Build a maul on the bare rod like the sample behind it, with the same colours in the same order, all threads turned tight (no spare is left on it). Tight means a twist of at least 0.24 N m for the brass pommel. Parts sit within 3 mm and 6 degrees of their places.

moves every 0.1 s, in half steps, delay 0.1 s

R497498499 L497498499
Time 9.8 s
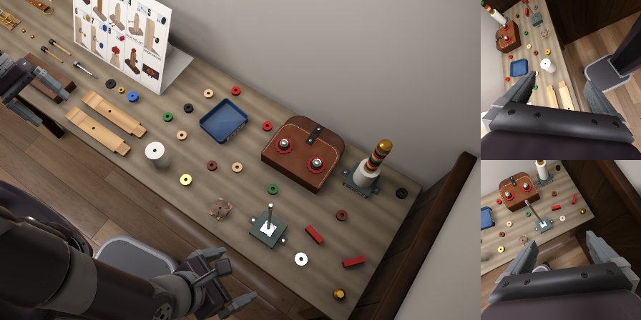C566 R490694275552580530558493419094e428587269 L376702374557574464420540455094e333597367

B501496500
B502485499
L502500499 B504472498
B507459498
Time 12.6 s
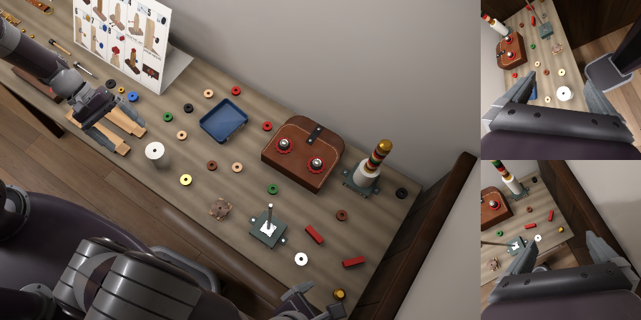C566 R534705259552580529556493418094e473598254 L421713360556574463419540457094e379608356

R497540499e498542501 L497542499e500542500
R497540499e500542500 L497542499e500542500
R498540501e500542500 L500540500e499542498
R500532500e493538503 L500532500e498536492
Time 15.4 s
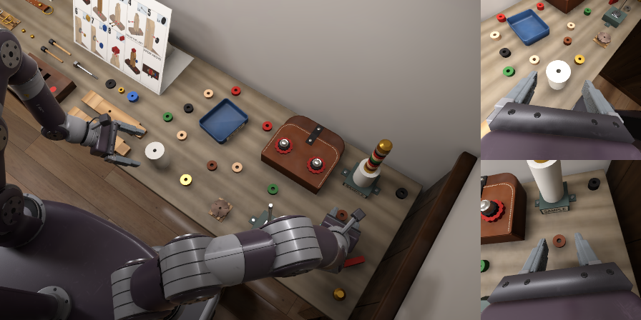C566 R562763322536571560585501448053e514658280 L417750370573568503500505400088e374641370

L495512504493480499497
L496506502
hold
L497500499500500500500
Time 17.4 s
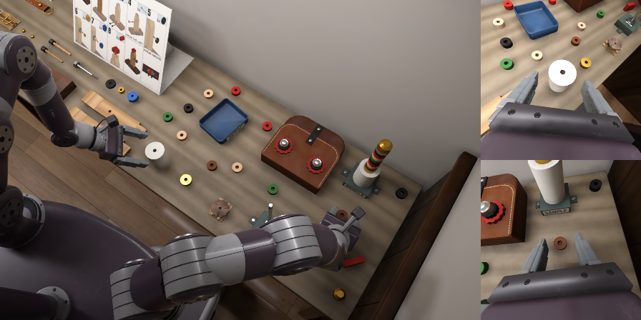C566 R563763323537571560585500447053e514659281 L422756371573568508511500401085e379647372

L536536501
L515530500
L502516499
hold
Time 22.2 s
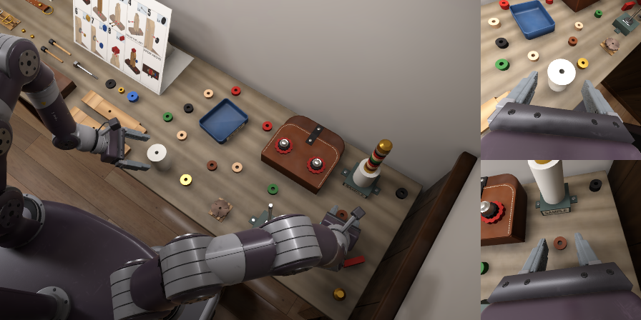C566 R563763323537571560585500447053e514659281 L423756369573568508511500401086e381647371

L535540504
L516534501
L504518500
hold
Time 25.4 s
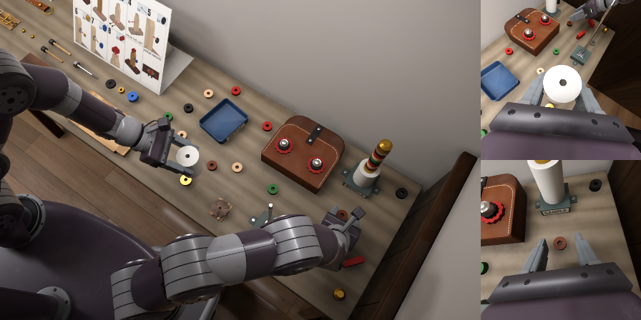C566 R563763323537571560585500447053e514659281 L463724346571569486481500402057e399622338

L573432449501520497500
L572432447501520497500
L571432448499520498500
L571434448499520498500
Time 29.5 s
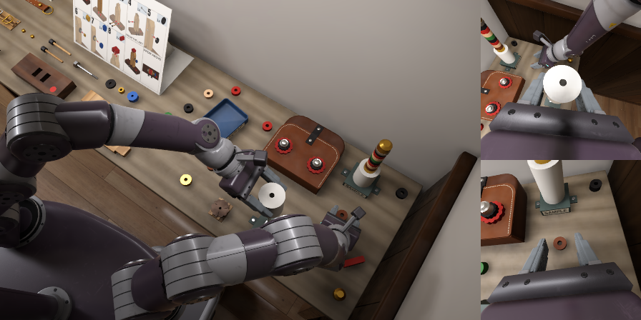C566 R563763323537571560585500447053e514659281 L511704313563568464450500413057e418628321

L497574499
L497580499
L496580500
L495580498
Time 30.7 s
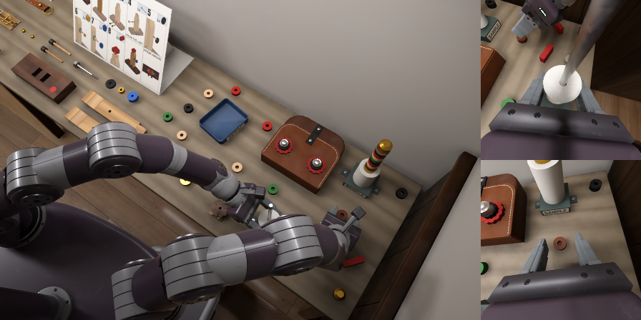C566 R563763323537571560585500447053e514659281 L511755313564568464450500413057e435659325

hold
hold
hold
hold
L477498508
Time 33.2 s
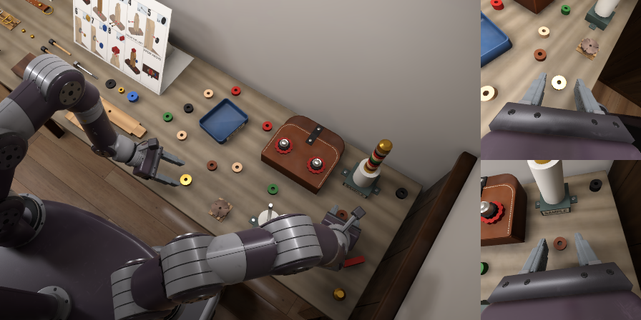C566 R563764323537571560585500448053e514659281 L445763354571569488483500401056e402654361

hold
Le515502524
L498498501
hold
hold
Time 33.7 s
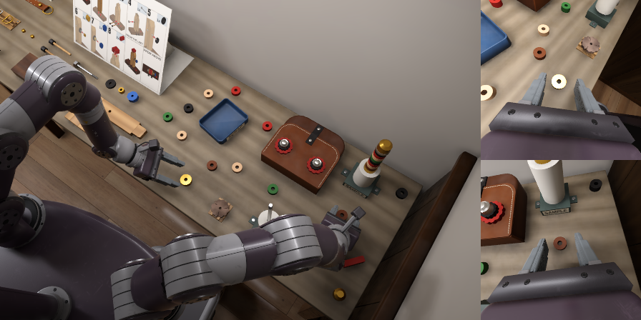C566 R563763323537571560585500447053e514659281 L445764354571570488483500401056e402654361

L513516499
L525536497
L522542496
L512538497
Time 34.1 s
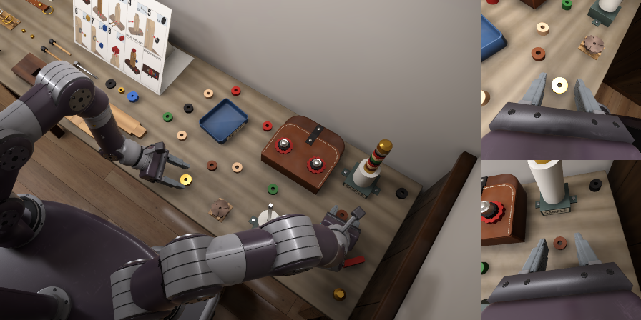C566 R563763323537571560585500447053e514659281 L449769354571570488483500401056e405658361

L503522497
L497506499
hold
L497498499500500500460
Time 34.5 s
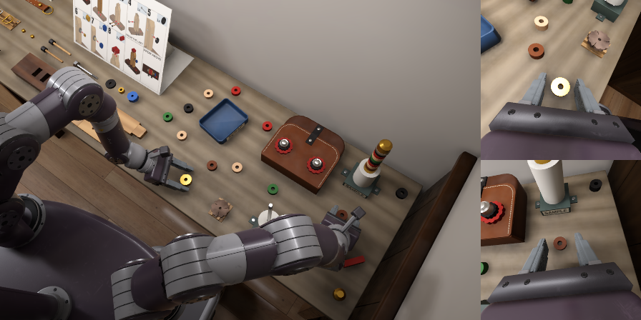C566 R563763323537571560585500447053e514659281 L450773354571570488483500401056e408664361

L497498499500500500460
L497498499500500500465
hold
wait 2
L499474498
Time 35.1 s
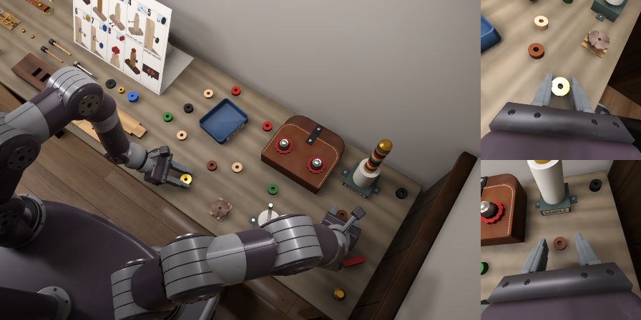C566 R563763323537571560585500447053e514659281 L450773353571570488483500401034e408664361

L501446497
L513424490500502500500
L528410479499506498500
L546410466499510498500
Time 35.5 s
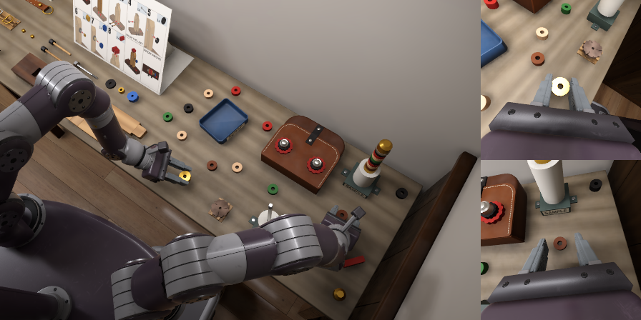C566 R563763323537571560585500448053e514659281 L451763353570570488483500401034e407654357

L560416459499514498500
L566420456500514500500
L565420455500514500500
L565418455499514498500
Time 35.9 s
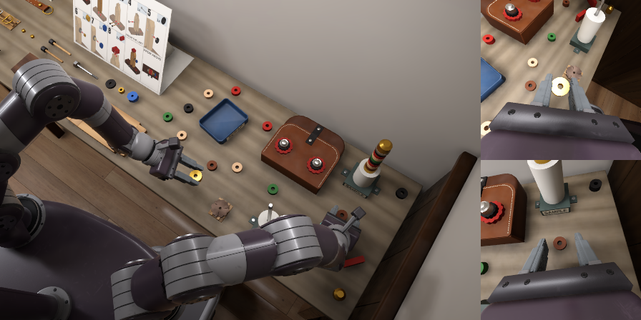C566 R563763323537571560585500447053e514659281 L463745345569570482475500403034e408638344

L565420455499514498500
L565420455499514498500
L565420455499514498500
L565420455499514498500
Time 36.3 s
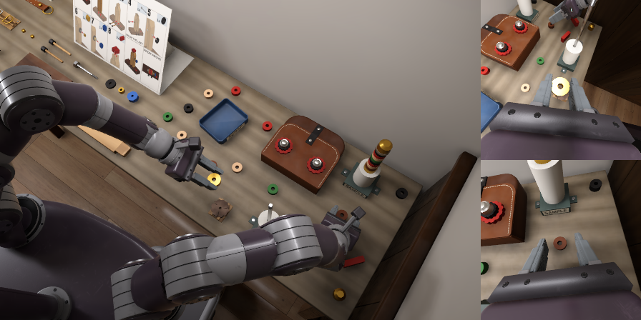C566 R563763323537571560585500447053e514659281 L478728335567570475465500406034e409628333

L565420455499514498500
L567424454499514498500
L570432452499514498500
L574456450499510498500
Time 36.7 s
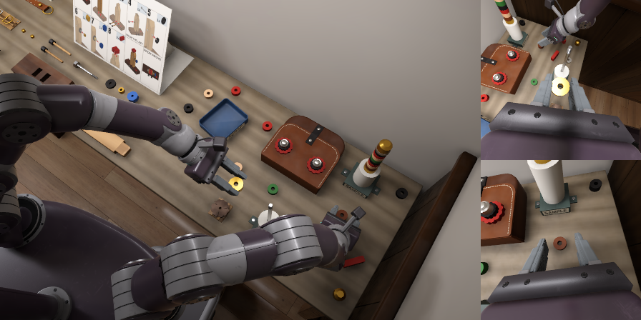C566 R563763323537571560585500447053e514659281 L493712325564570468455500411034e409623326

L574482450
L560500459
L540508473499500498500
L517506485
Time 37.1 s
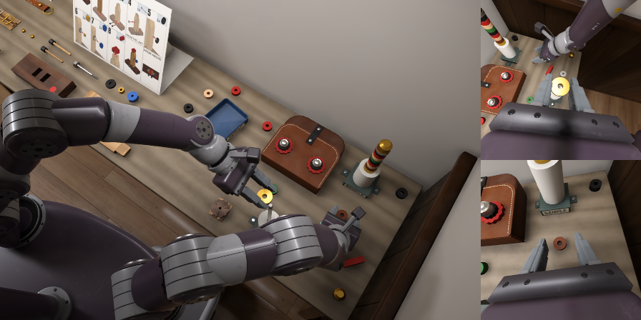C566 R563764323537571560585500447053e514659281 L509707315562570465451500413034e416627321

hold
L496500500
hold
hold
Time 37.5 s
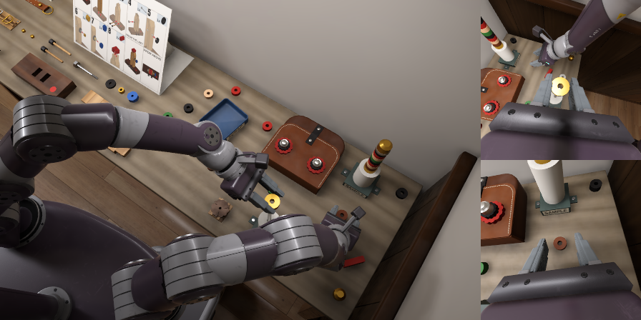C566 R563763323537571560585500447053e514659281 L511708313563569464451500413034e418629321

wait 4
L497498499
hold
hold
hold
L496498500
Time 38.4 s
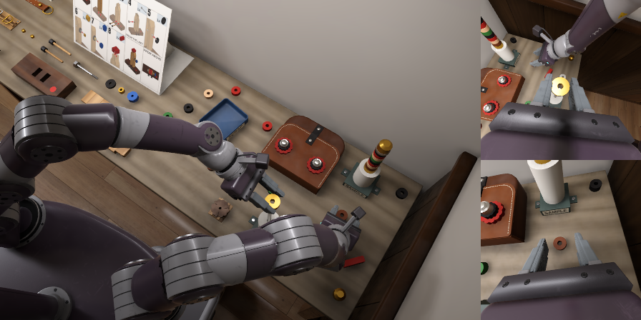C566 R563763323537571560585500447053e514659281 L512708313563569464451500413034e419629321

L496502500
L493512499
L493514499
L495510498
L495504498
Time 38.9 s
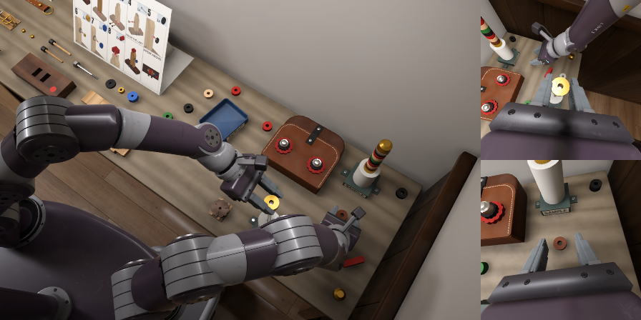C566 R563763323537571560585500447053e514659281 L511710313563569464450500413034e419630321

L495502498
L497504499
L497508499
L497506499
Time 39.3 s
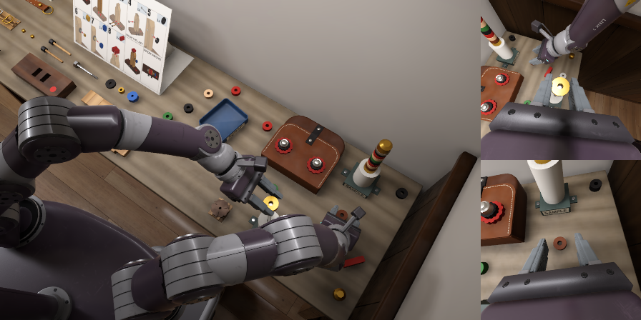C566 R563763323537571560585500447053e514659281 L511712313563569464451500413034e420630321

hold
hold
hold
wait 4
R500516513 L495518498
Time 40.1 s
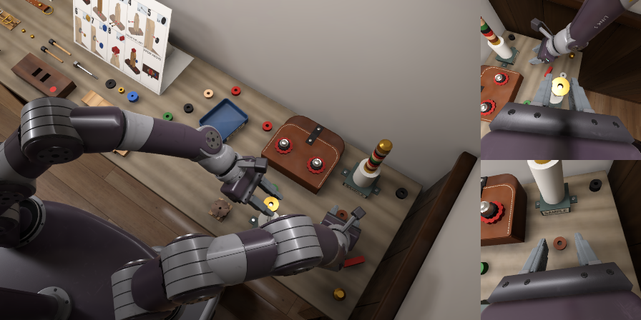C566 R563763323537571560585500447053e514659281 L511713313563569464451500413034e420631321

R503534525 L495540498
R502542523 L497560499
R500538513 L498570501
R497522503 L497574499
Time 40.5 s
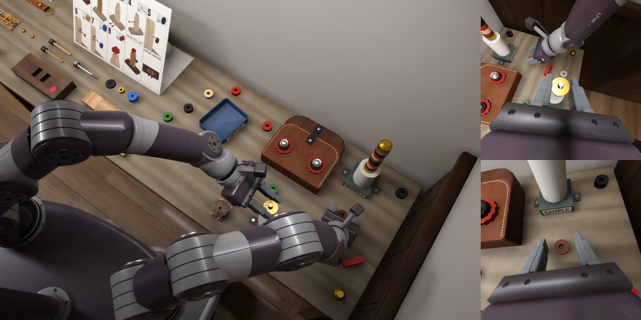C566 R564770327537571560585501448053e515665284 L511721313562569464450500413034e423635322

R497504499500500500460 L495576498
R497496499500500500460 L495574498
R497498499500500500464 L496568500
L496552500
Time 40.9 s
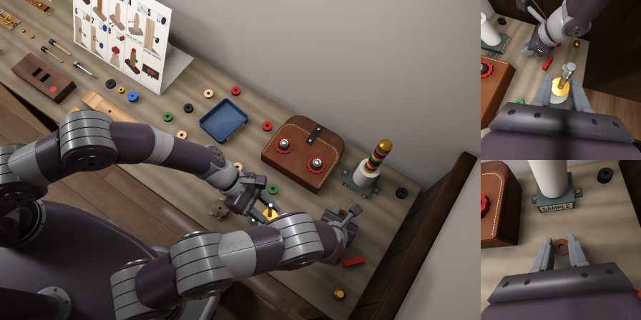C566 R564773328536571560585501448030e516668284 L511738313563569464450500413033e429646323

L497536499
L497518499
L497504499500500500523
hold
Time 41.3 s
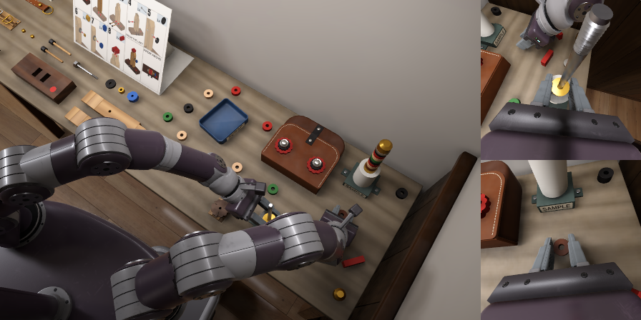C566 R564773328536571560585501448030e516668284 L511746313563569464451500413033e432652324

hold
hold
hold
hold
R498472501 L476498511
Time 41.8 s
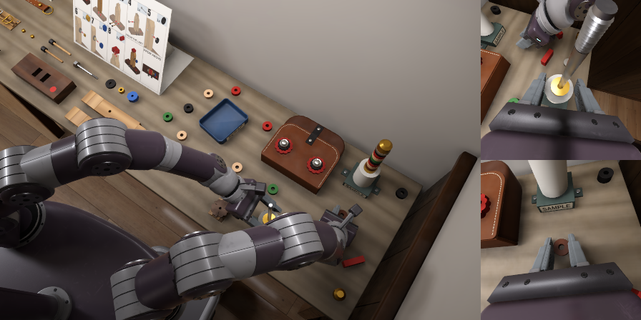C566 R564773328536571560585501448030e516668284 L511747313563569464451500413056e432652324

R496446500 L452498524
R484420499499498498500 L432498540500498500500
R467406495500494500500 L421504554500492500500
R451402494500488500500 L421510567500484500500
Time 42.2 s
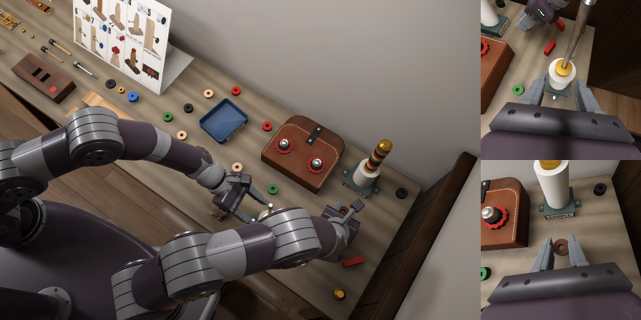C566 R563763328537571560585500448030e513659284 L503747318563569465451500413056e429649328

R440404490500484500500 L426516578501476502500
R435408488501482502500 L430518583501472502500
R433408489501482502500 L429520585501472502500
R431408490501482502500 L429520585501472502500
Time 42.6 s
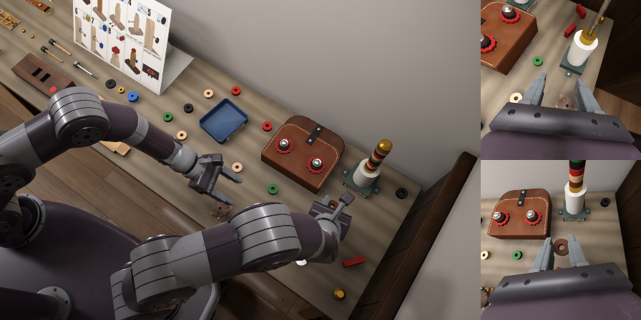C566 R551743325531571563590500456030e503640280 L487750335568569475466500406056e421647336

R431408490500482500500 L429518585501470502497
R431408490500482500500 L428518584501470502500
R431408490501482502500 L427518586501470502500
R429410489501482502500 L427520586501470502500
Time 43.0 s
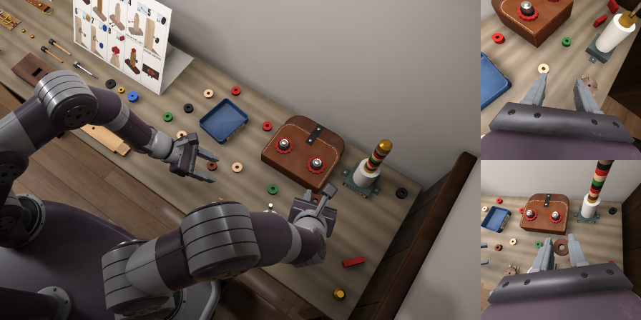C566 R535721323522571567595499469030e488623275 L470755355571570492489500401053e413648346

R423418487501484502500 L427520586501470502500
R416444486501488502500 L427520586501470502500
R411472484500492500500 L427518586501472502500
R425496486 L428518584501472502500
